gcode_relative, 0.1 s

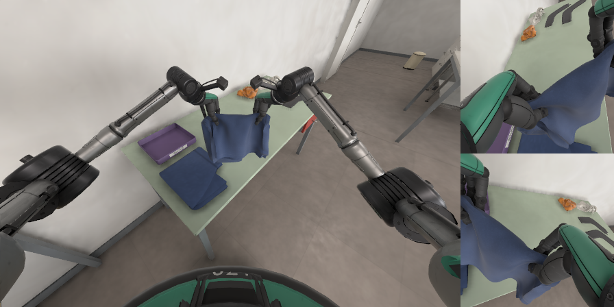R 592 -100 1117, 0 21 -98, 98 17 3, 3, tips 15 32 124, 21 49 125, 4 52 124, -12 44 120, -27 78 110. L 595 52 1113, -1 -20 -98, -98 18 -2, 2, tips 19 -33 124, 22 -52 126, 2 -49 124, -11 -45 120, -27 -49 109. Base. Head 0 46. Camera 85 -1 1459, 69 0 -72, 0 -100 0

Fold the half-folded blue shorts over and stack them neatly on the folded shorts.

T1 G91 G1 X0.0 Y0.0 Z0.0 A0.0 B0.0 C0.0 S0.0
T2 G91 G1 X0.0 Y0.0 Z0.0 A0.0 B0.0 C0.0 S0.0
M100 (base) -0.5 24.6 -1.5
